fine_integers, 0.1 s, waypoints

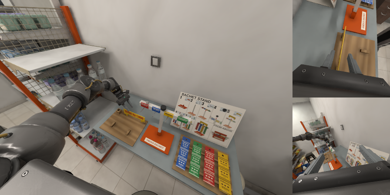R 428 -404 447, 61 79 -7, 79 -61 -3, 110. L 640 329 131, -12 -60 -79, -98 19 0, 40. Base. Head 17 40. Camera 131 25 734, 73 23 -64, 30 -95 0
42794,-40444,44688,-17439,-8314,-16052,11000,63999,32921,13094,16411,-19898,5588,4048,0,0,0,3041,6995

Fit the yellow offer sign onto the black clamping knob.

42801,-40382,44671,-17439,-8315,-16053,11000,63483,30978,10777,16376,-19970,5601,4048,76,1,4,3041,6995
